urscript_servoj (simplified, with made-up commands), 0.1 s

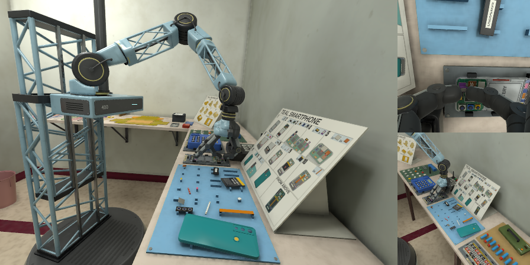R joints -47 57 -49 111 60 47 130, 650 106 24, -5 -1 -100, -97 -22 5, 5, tips 0 -15 158, 30 116 164, 0 13 161, -30 116 164. Torso joints 532. Camera 740 -684 314, -25 94 -22, 96 27 6
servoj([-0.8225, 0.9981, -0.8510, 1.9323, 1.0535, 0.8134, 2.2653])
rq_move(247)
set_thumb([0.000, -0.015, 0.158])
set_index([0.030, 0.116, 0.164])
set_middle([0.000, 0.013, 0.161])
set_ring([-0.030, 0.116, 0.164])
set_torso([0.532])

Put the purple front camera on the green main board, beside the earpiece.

servoj([-0.8183, 1.0029, -0.8440, 1.9303, 1.0568, 0.8078, 2.2554])
rq_move(255)
set_thumb([0.000, -0.013, 0.157])
set_index([0.030, 0.119, 0.162])
set_middle([0.000, 0.010, 0.159])
